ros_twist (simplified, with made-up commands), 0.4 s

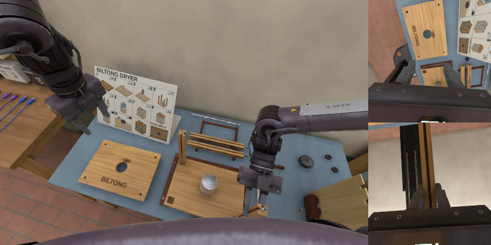R 182 -203 206, -82 30 -49, -35 -94 0, 24. L 415 219 373, 0 0 -100, 82 -57 -1, 59. Base. Head -4 54. Camera 128 -5 743, 58 -4 -81, -7 -100 0

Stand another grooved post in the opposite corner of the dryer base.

right_twist: {linear: {x: -0.002, y: 0.001, z: -0.025}, angular: {x: 0.00, y: 0.00, z: 0.00}}
right_gripper: {position: 0.000}
left_twist: {linear: {x: 0.000, y: 0.001, z: 0.000}, angular: {x: 0.00, y: 0.00, z: 0.00}}
left_gripper: {position: 0.059}
cmd_vel: {linear: {x: 0.000, y: 0.000}, angular: {z: 0.000}}
head: {pan: 0.00, tilt: 0.00}
